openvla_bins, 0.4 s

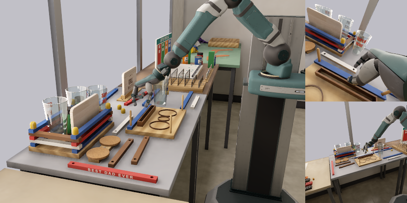R -53 9 1316, -13 99 -1, -96 -12 25, 21, tips 15 21 125, 15 70 126, 7 44 73. Base. Camera 1312, 1 -95 -32

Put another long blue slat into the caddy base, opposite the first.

134 67 124 132 128 128 49 128 129 128 128 128 128 128 128 128 128 128 128
